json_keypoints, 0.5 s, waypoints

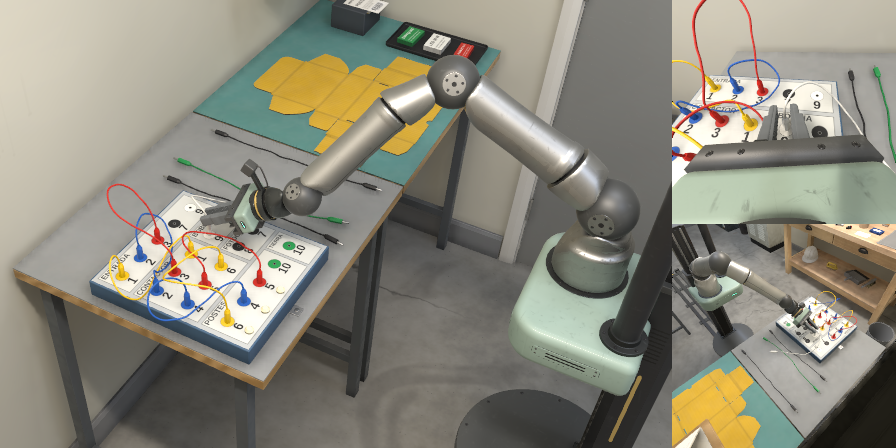R 774 257 93, 86 18 -47, 21 -98 0, 17. Camera -1 1363 1284, 30 -68 -67, -89 -45 6
{"arm": {"points": [671.0, 235.0, 150.1, 770.7, 275.1, 93.5, 778.3, 238.9, 93.4]}}

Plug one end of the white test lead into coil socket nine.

{"arm": {"points": [671.0, 235.0, 149.2, 772.4, 266.8, 92.6, 776.5, 247.2, 92.5]}}
